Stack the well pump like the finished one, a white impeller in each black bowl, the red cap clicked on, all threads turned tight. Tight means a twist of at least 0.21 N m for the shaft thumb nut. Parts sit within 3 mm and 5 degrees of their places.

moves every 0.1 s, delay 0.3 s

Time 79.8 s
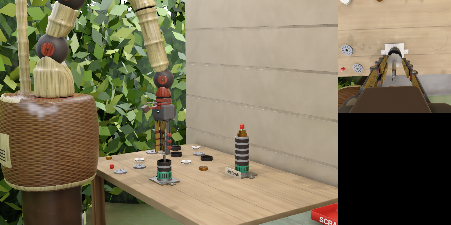C509 R489617731500600500553500415045e454449734

hold
hold
hold
hold
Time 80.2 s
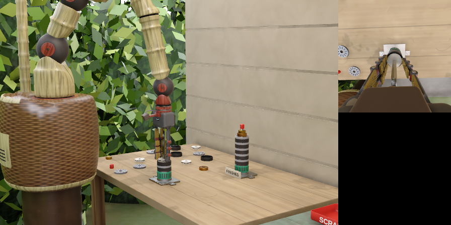C509 R489623731500600500553500415045e457454734

hold
hold
hold
hold
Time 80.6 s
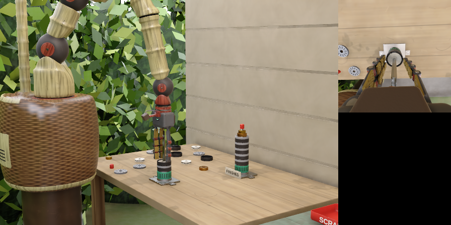C509 R489623731500600500553500415056e457454734

hold
hold
hold
R498498501
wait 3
R499491500
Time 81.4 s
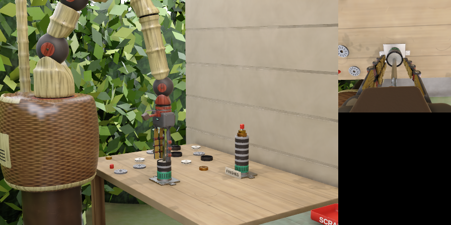C509 R489623731500600500553500415056e457454734

R499481500
R499467500
R497455500
R498448500
R498447501
